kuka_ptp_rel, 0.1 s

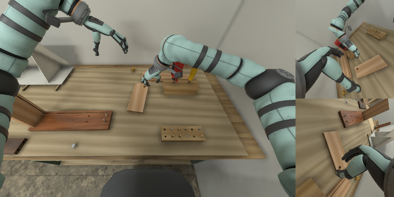R joints 88 43 -61 93 110 -83 -14, 542 -27 127, 33 -18 -93, -13 96 -23, 35, tips 13 18 104, 18 63 105, 4 67 105. L joints 87 53 -36 80 144 -110 1, 545 138 281, -1 -6 -100, -10 99 -6, 81, tips 13 15 100, 18 -93 101, 3 -95 101. Torso joints 206. Base. Head 0 42. Camera 167 0 480, 62 0 -79, 0 -100 0

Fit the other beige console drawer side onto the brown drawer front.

R: PTP_REL {A1 0.06, A2 -0.15, A3 -0.17, A4 0.58, A5 -0.15, A6 -1.00, A7 -2.69}
R: GRIP(41.1)
L: PTP_REL {A1 -1.34, A2 -2.36, A3 -0.44, A4 -0.49, A5 -2.00, A6 0.83, A7 -2.33}
L: SET_thumb({thumb_x -0.4, thumb_y 12.3, thumb_z -3.2})
L: SET_index({index_x 0.5, index_y -9.6, index_z -2.7})
L: SET_middle({middle_x 0.0, middle_y -5.6, middle_z -0.9})
